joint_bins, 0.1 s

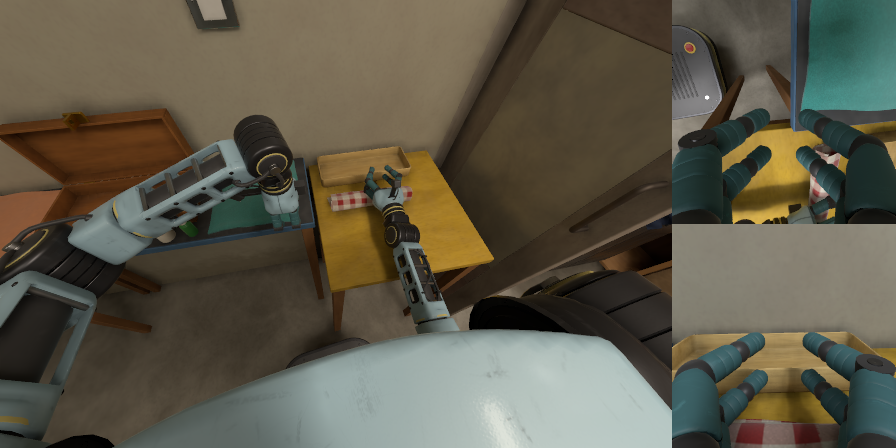R joints -11 -3 7 102 20 -1 68, 566 -290 73, 99 -12 0, -12 -99 0, 30, tips 19 -23 131, 19 23 131, -19 23 131, -19 -23 131. L joints 71 17 -73 103 -116 102 71, 443 1 141, 18 -2 -98, 98 -12 18, 23, tips 18 19 131, 19 -19 131, -19 -19 131, -19 19 131. Torso joints 682. Base. Camera 119 -20 569, 52 -15 -84, -28 -96 0

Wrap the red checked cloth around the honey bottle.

139 129 128 117 128 128 128 69 128 128 128 128 128 128 128 128 128 128 128 128 128 128 128 128 128 128 128 51 128 128 128 128 128 128 128 128 128 128 128 128 128 128 128 128
